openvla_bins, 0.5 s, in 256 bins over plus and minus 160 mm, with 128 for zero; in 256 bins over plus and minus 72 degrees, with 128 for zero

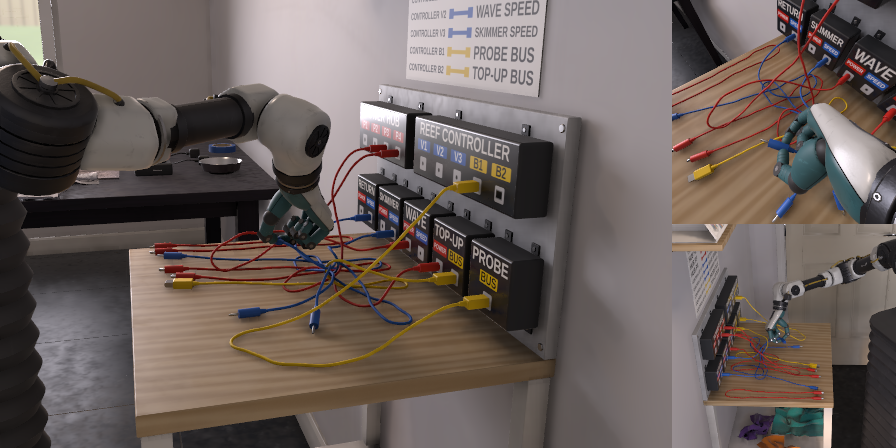R -90 33 1009, -51 78 36, 65 8 75, 1, tips 17 35 106, 18 56 108, 6 45 63, -10 43 56, -22 42 51. Base. Camera 373, 1 -97 -26

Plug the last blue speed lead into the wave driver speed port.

144 126 134 116 192 148 0 128 130 126 128 126 126 128 128 128 128 128 128 128 128 128 128 128 128
